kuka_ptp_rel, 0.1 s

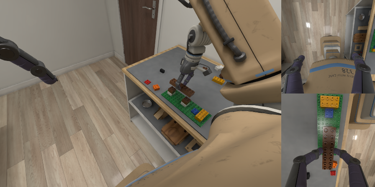R joints 131 -4 118 123 49 20 63, 281 -461 115, 0 0 -100, -1 100 0, 24, tips 0 -20 145, 0 20 146. L joints 170 -7 -121 82 -60 81 -91, 277 52 399, 0 0 -100, 0 -100 0, 126, tips 0 75 146, 0 -74 147. Torso joints 443. Base. Head -38 48. Camera 83 -49 511, 53 -41 -74, -62 -79 0

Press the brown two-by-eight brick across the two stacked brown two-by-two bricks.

R: PTP_REL {A1 0.05, A2 -0.05, A3 -0.05, A4 0.12, A5 0.00, A6 -0.03, A7 -0.08}
R: GRIP(9.8)
L: PTP_REL {A1 0.04, A2 0.11, A3 0.12, A4 0.13, A5 -0.06, A6 -0.07, A7 0.05}
SET_base({forward 0.5, left -0.1, turn_left 0.00})
